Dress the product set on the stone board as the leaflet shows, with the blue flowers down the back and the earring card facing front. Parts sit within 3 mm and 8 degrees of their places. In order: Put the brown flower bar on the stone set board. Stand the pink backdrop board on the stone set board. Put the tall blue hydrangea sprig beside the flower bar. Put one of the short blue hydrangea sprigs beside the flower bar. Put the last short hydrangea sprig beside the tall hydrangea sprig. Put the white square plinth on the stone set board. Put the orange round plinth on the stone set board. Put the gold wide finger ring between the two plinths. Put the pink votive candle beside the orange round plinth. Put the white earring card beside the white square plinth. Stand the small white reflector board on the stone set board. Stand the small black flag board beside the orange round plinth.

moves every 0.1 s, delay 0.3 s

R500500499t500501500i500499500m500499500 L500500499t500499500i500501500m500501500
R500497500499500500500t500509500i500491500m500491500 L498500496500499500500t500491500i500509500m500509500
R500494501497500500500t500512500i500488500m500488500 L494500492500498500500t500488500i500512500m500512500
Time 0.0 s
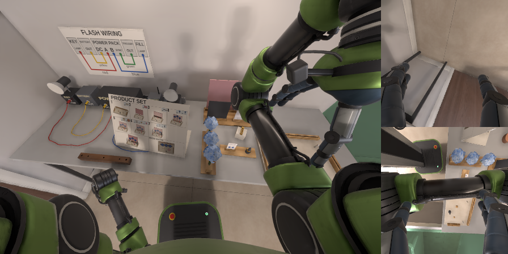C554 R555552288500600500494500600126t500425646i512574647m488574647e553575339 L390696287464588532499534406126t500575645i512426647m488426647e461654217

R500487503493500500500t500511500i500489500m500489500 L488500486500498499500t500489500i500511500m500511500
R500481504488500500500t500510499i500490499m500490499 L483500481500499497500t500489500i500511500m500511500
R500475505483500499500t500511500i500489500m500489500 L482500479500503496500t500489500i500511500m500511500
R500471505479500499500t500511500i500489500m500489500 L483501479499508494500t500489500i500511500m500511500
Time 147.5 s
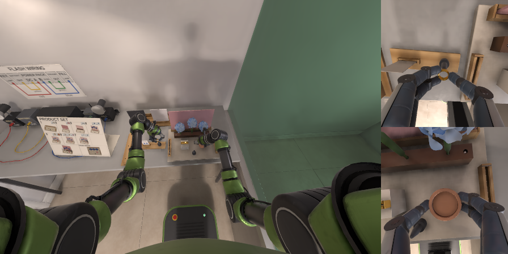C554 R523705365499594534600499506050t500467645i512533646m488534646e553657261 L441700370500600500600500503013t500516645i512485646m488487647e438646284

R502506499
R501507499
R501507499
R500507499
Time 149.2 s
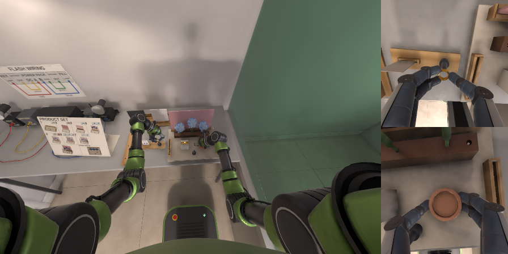C554 R524711365498594535600500506050t500467645i512533646m488534646e553657261 L441700370500600500600500503013t500516645i512485646m488487647e437646284

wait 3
Rt500518495
Rt500509498i500492498m500492499
Rt500499500i500501500m500500501
Rt500499500i500502500m500502500
Rt500498500i500503500m500503500
Rt500497500i500503500m500504499
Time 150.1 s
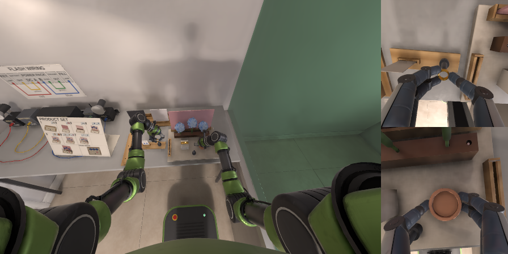C554 R524711365498594534600499506051t500466645i512534646m488534647e553657261 L441700370500600500600500503013t500516645i512485646m488487647e437646284

Rt500492500i500507500m500507500
Ri500506500m500505500
Rt500495500i500504500m500503500
hold
hold
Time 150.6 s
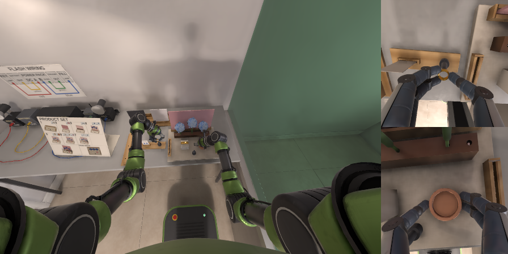C554 R524711365498594535600499506063t500460645i512539646m488541647e553657261 L441700370500600500600500503013t500516645i512485646m488487647e438646284

R500499498 L504498498
R500498497 L510497497
R501493495 L520495495t500495499i500506498
R502486493 L531494492500499500500
R507477492501500500500 L543492489
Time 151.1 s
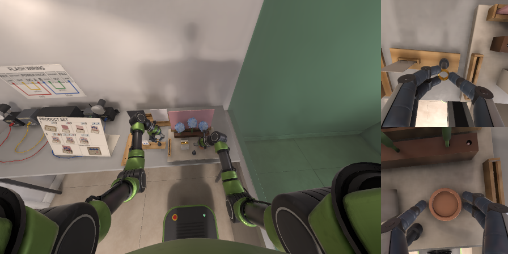C554 R524711365498594535600499506068t500457645i512542646m488542647e553657260 L442700370500600500600500503013t500516645i512485646m488487647e438647284

R513469490503500500500 L554492485
R523463492505501499500 L561492482
R532459493506501499500 L564493480500499500500
R542457496507502498500 L565493479
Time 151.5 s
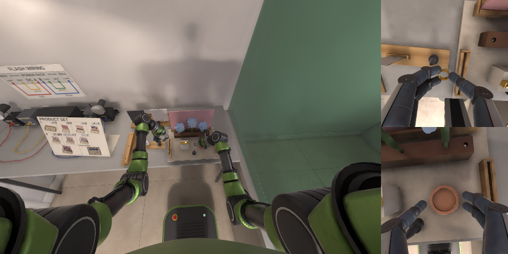C554 R525705363498593535600499506068t500457645i512542646m488542647e554657258 L453698367500600500600500504013t500516645i512485646m488487647e442649280

R547457500507502498500 L566494479500499500500
R547461502507502498500 L566494480
R543466504506502499500 L566495480
R535473504 L564498480500499499500
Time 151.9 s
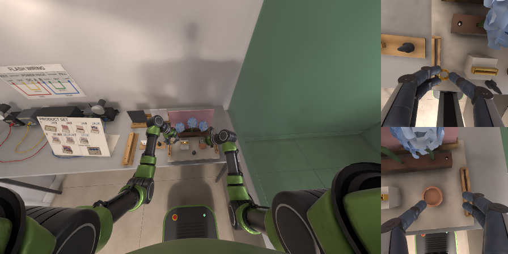C554 R536692362500591542600498504068t500457645i512542646m488542647e555658254 L473696361499600500600501504013t500516645i512485646m488487647e448651275

R526480504503501499500 L562501481501499499500
R516487503 L555504482501498499500
L547506484
R503496500 L535506486
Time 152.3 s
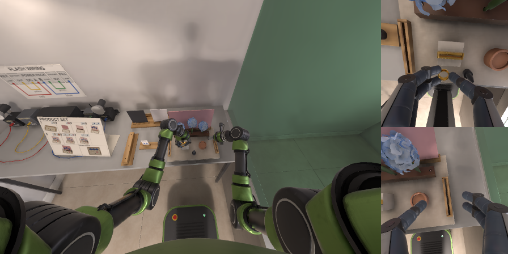C554 R548683363501588547600497503068t500457645i512542646m488542647e556658255 L493695355499600500600501505013t500516645i512485646m488487647e453652272

L524505489
L514504493501500500500
R499499499 L507502496
hold
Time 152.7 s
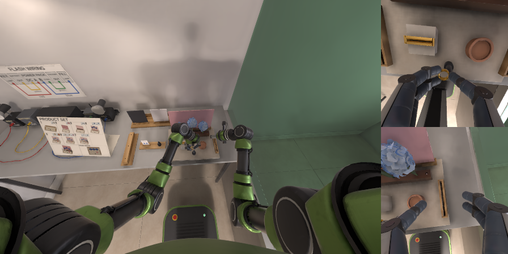C554 R550682364502588547600496503068t500457645i512542646m488542647e556658256 L506697351499600500600500507013t500516645i512485646m488487647e457652270

hold
hold
hold
hold
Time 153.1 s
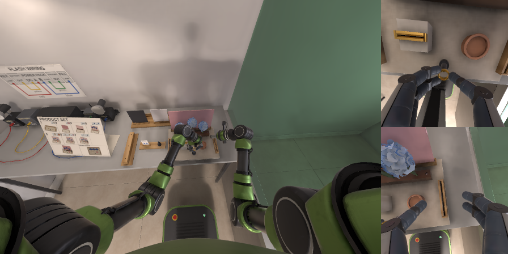C554 R550682364502588547600496503068t500457645i512542646m488542647e556658256 L508698350499600501600501507013t500516645i512485646m488487647e457652269

hold
hold
Lt500494498m500503499
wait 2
L499499498501500501500
L500498498502500502500
L500497497504500505500
L501495497506500507500
L502494496508500509500
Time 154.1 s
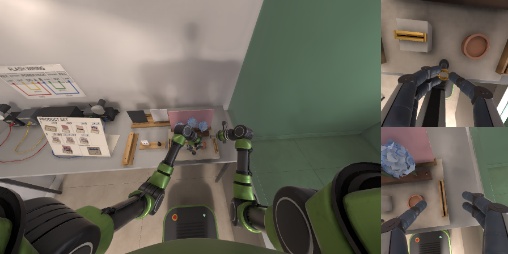C554 R550682364502588547600496503068t500457645i512542646m488542647e556658256 L508698350499600501600501507013t500516645i512485646m488487647e457652269

L502494496508500509500
L502494497507500507500
L501496498506500505500
L500497499504500503500
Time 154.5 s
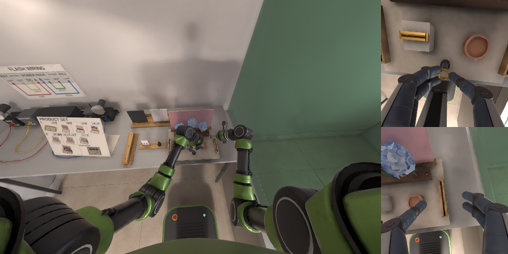C554 R550682364502588547600496503068t500457645i512542646m488542647e556658256 L508697350492599508599508507013t500516645i512485646m488487647e458653267

hold
hold
hold
L500499498
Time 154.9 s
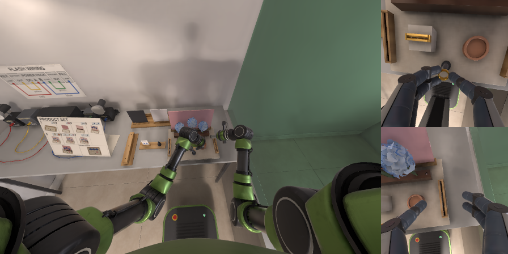C554 R550682364502588547600496503068t500457645i512542646m488542647e556658256 L508696350486598513599513507013t500516645i512485646m488487647e459653265

hold
hold
hold
L499500500499500499500
L499501500497500498500
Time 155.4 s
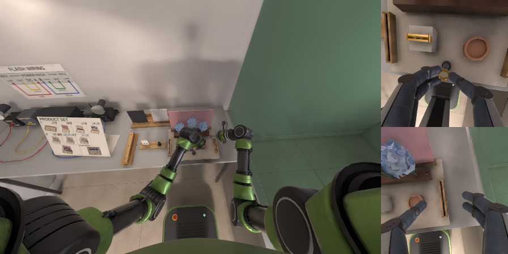C554 R550682364502588547600496503068t500457645i512542646m488542647e556658256 L508695349486598514599513508013t500516645i512485646m488487647e459653265

L498502501494500495500
L498503501492500493500
L497504502491500491500
L498504502490500490500
L498503501491500492500
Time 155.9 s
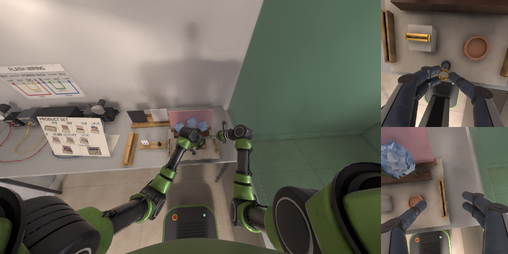C554 R550682364502588547600496503068t500457645i512542646m488542647e556658256 L508696350490599509599510507013t500516645i512485646m488487647e458653267

L498502500493500493500
hold
hold
hold
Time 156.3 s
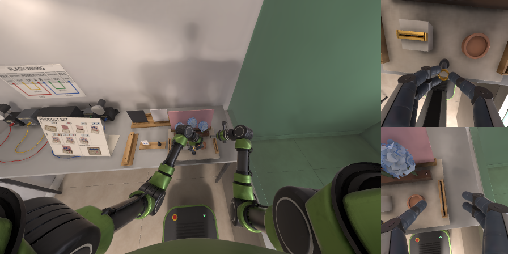C554 R550682364502588547600496503068t500457645i512542646m488542647e556658256 L508698350498600499600502506013t500516645i512485646m488487647e458652270

hold
hold
hold
hold
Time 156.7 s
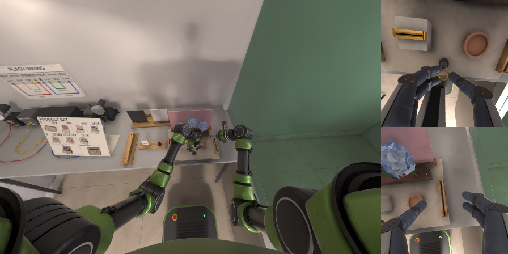C554 R550682364502588547600496503068t500457645i512542646m488542647e556658256 L508698350501600498600500506013t500516645i512485646m488487647e457652270

L500500500
L500502500
L500505500501500499500
L499506500
L499507500
L499506499
L500507499
